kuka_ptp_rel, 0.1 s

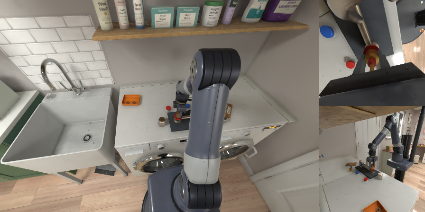R joints 9 37 95 0 48 86, 481 -69 93, 0 0 -100, -100 9 0, 37. Torso joints 548. Camera 18 140 722, 66 -11 -75, -17 -99 0

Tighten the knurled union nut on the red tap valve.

PTP_REL {A1 0.01, A2 0.00, A3 0.01, A4 0.02, A5 -0.01, A6 8.77}
GRIP(26.1)
